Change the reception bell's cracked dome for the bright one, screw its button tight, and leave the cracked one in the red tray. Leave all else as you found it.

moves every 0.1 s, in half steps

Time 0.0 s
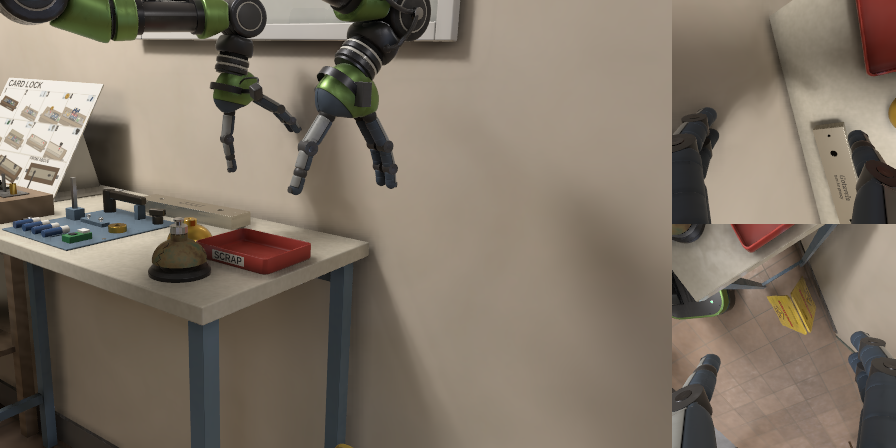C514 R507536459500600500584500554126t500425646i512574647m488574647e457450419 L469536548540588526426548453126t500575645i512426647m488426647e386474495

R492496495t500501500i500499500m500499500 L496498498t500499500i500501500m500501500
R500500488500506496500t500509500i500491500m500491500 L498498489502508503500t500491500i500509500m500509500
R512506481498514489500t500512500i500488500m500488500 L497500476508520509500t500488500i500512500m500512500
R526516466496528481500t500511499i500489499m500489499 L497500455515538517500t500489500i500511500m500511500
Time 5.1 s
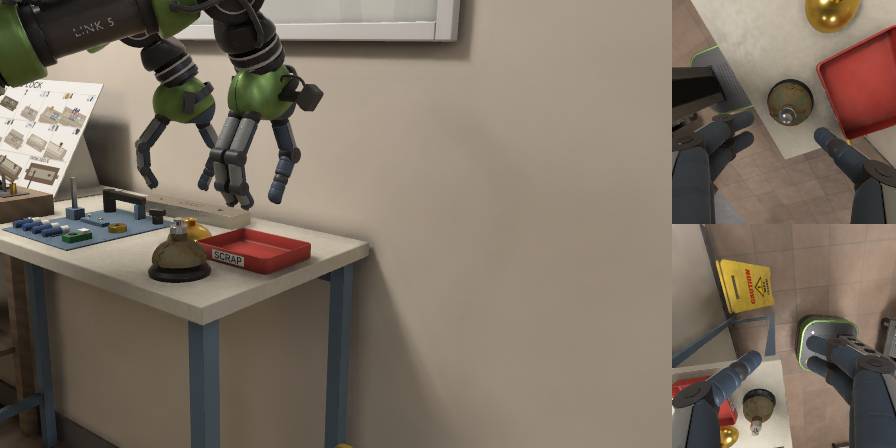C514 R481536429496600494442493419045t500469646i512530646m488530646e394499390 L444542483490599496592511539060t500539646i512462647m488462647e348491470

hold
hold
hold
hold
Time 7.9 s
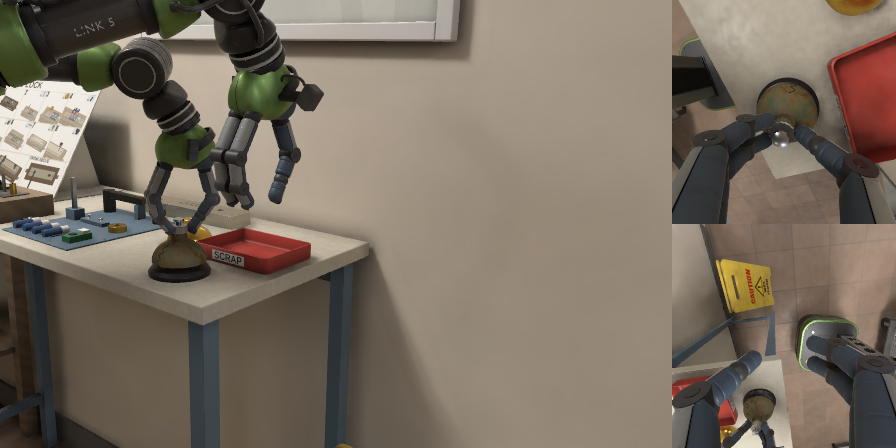C514 R481536430496600494442493419045t500469646i512530646m488530646e394499390 L445559481491599495586510550020t500519646i512482647m488482647e349491469

L497504502500422500500t500479490i500515493m500515493
L496506500500400500500t500471485i500522490m500522490
L496506500500388500500t500473486
L494506501502384499500
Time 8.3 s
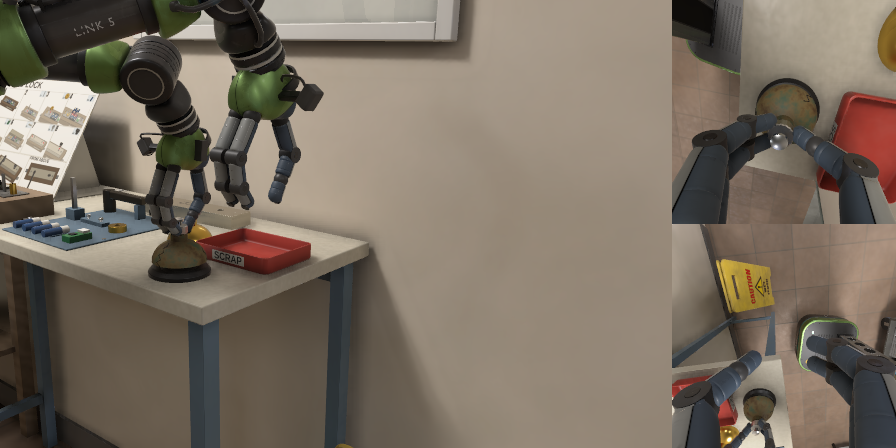C514 R481536430496600494442493419045t500469646i512530646m488530646e394499390 L444560482495599490543511590015t500516644i512484646m488483646e353489468

L496504500503384501500t500475487i500520491
L495504499501384502500m500522491
L495504499501382502500
L495504499500382500500
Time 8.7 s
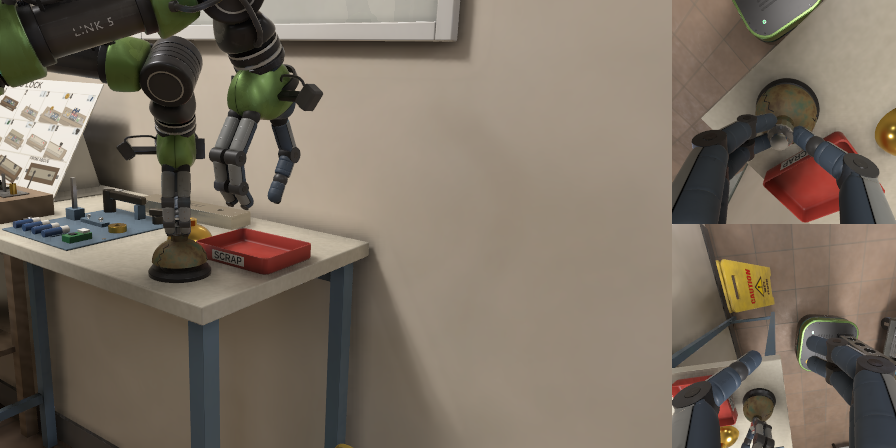C514 R481536430496600494442493419045t500469646i512530646m488530646e394499390 L444560481503599490472511596015t500516644i512485645m488483646e362484468

L495504499501382502500
L495504499499384503500
L495504499499384503500
L495502499498384501500
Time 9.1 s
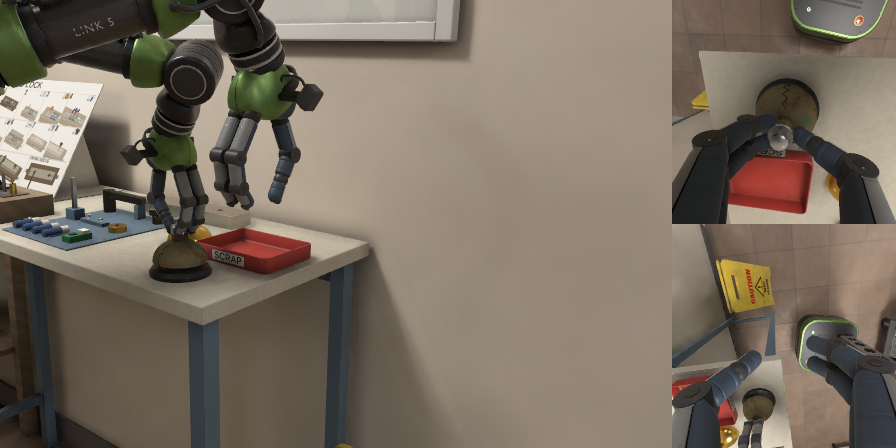C514 R481536430496600494442493419045t500469646i512530646m488530646e394499390 L444560481509599495416511554015t500516644i512485645m488483646e370478470

L495502499498382501500
L496504498498382501500
L496502498498382501500
L496502498498384501500
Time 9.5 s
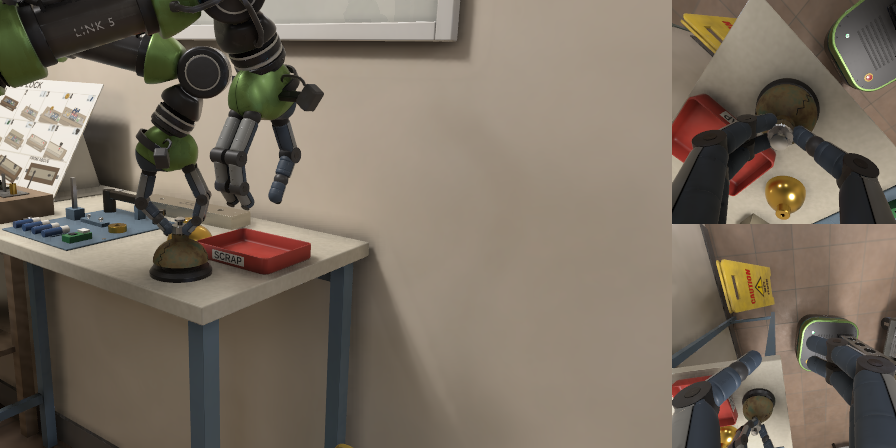C514 R481536430496600494442493419045t500469646i512530646m488530646e394499390 L444560481511599502402511485015t500516644i512485645m488483646e374474473

L496504498498384501500
L496504498498382501500
L496504498498382501500
L497504499497382499500
